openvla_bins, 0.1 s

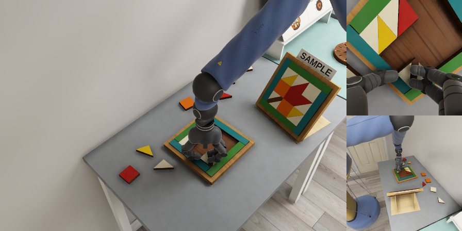R 113 155 1221, 6 67 74, 100 -3 -5, 21, tips 0 -24 159, 15 20 160, -15 20 160. Base. Camera 1045, -6 -67 -74

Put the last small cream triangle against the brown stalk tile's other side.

128 128 128 128 128 128 30 128 126 129 128 129 129 128 129 129 128 128 128
